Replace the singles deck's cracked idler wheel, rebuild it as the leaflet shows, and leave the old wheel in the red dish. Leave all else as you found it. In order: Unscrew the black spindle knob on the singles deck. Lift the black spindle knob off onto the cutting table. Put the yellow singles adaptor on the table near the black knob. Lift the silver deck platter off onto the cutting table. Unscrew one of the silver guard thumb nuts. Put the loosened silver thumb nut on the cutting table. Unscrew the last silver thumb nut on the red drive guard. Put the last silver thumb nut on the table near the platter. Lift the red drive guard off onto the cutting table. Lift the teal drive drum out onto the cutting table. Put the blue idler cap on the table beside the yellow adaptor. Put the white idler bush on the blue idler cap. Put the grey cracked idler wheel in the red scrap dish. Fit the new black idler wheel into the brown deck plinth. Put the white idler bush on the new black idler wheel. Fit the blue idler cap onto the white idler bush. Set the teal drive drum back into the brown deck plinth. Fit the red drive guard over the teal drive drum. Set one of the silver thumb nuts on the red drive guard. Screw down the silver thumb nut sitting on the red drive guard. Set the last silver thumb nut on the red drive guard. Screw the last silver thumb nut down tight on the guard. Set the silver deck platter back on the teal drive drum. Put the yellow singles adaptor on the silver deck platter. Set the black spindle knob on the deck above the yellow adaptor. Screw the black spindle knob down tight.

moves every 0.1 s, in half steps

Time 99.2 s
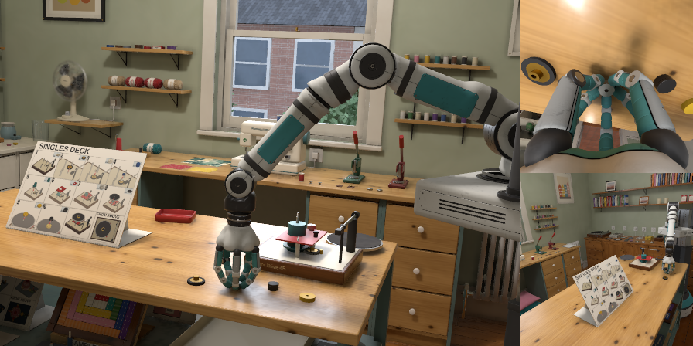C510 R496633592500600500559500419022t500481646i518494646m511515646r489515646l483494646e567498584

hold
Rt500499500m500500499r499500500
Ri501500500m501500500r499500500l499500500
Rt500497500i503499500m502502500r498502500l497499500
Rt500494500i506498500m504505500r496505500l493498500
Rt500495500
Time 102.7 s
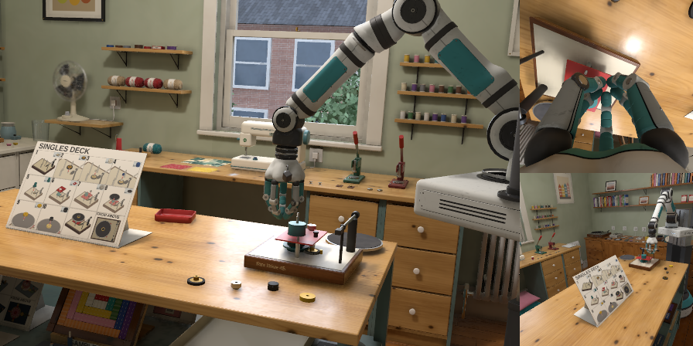C510 R523597629500600500440500580014t500486646i514495647m509512647r491512646l486496646e594465599

R536480543498610499500
R534480542500610500500
R536482543500610500500
R536482543500610500500
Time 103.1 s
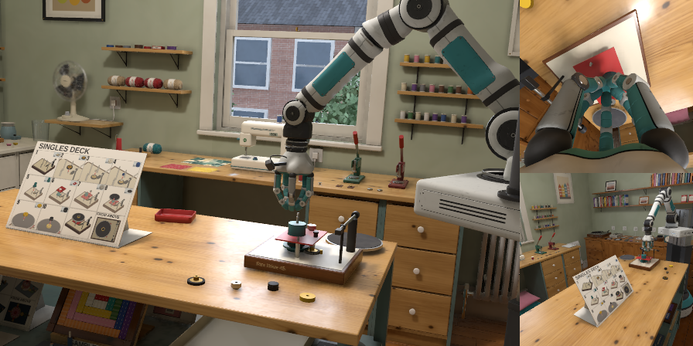C510 R531592639500600500527500596014t500486646i514495647m509512647r491512646l486496646e599463602

R537484542500608500500
R537486542501608498500
R536486543501610498500
R536488543500610500500
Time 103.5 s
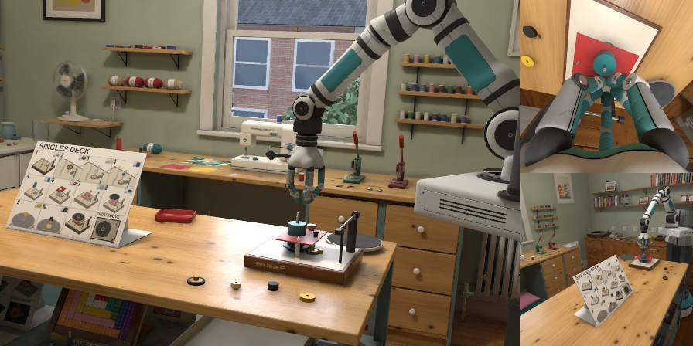C510 R538590649500600500589500546014t500486646i514495647m509512647r491512646l486496646e603461605

R536492543500608500500
R534498539500602500500
R530508534500590500500
R522524522501560498500
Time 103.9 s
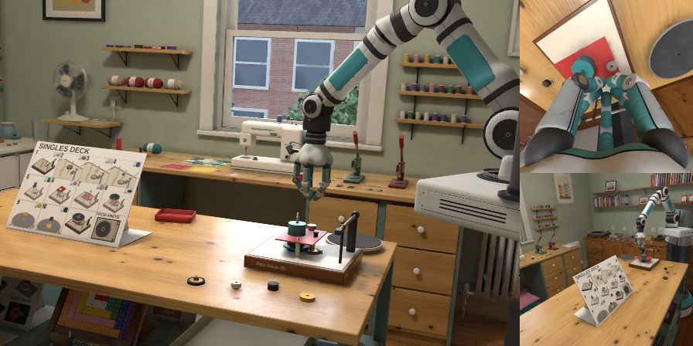C510 R545590657500600499596500473014t500486646i514495647m509512647r491512646l486496646e606461609

R511532512501532498500
R505522503
hold
hold
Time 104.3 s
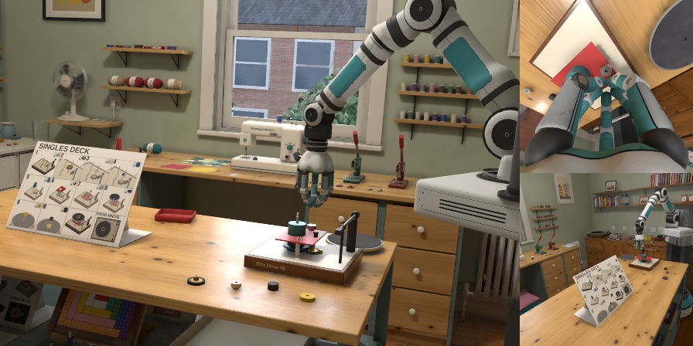C510 R546595659501600500592499460013t500486646i514495647m509512647r491512646l486496646e605463611

hold
R502518501
R502538501
R502548501
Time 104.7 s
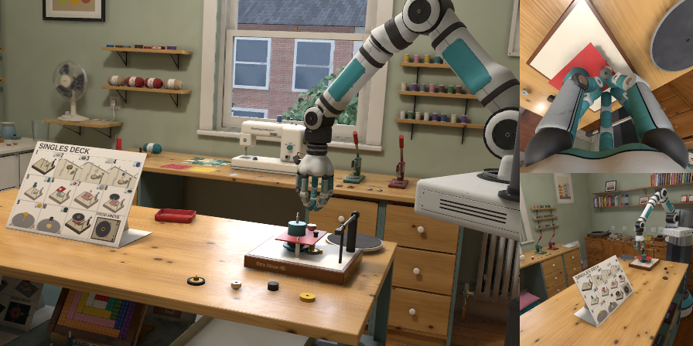C510 R546599659501600500592499460013t500486646i514495647m509512647r491512646l486496646e603465613

R503548499
R504540498
R504528498
R503520499
